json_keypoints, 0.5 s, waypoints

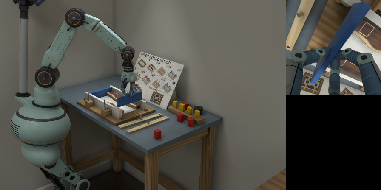R 327 -309 133, 0 -3 -100, 2 100 -3, 6, tips 0 -15 145, 5 7 142, -5 7 142. Base. Camera -924 -1851 931, 61 70 -37, 75 -66 0
{"arm": {"points": [327.3, -305.9, 252.7, 327.1, -322.3, 133.1, 327.8, -296.4, 132.3], "thumb": [0.0, -14.8, 145.0], "index": [5.4, 7.2, 142.1], "middle": [-5.3, 7.3, 141.5]}, "base": [0.0, 0.0, 0.000]}

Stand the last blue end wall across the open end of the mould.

{"arm": {"points": [328.0, -305.2, 242.1, 327.7, -326.6, 122.6, 328.5, -290.8, 121.6], "thumb": [0.0, 10.2, 129.0], "index": [-16.8, -9.8, 121.3], "middle": [16.0, -9.2, 121.9]}, "base": [0.0, -0.2, 0.000]}
